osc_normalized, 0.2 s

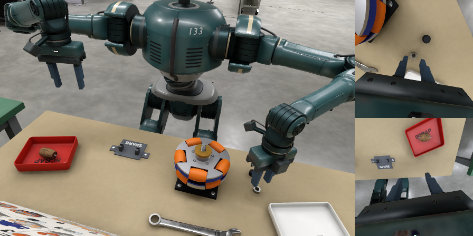R 326 -263 1021, 0 0 -100, 17 -99 0, 58. L 378 322 851, 0 0 -100, -56 83 0, 32. Base. Camera 837 174 1369, -78 -17 -61, -25 97 5

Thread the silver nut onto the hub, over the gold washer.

[0.000, 0.000, 0.000, 0.000, 0.000, 0.000, -0.05, 0.000, 0.001, -0.052, 0.000, 0.000, 0.000, 0.43, 0.000, 0.000, 0.000]
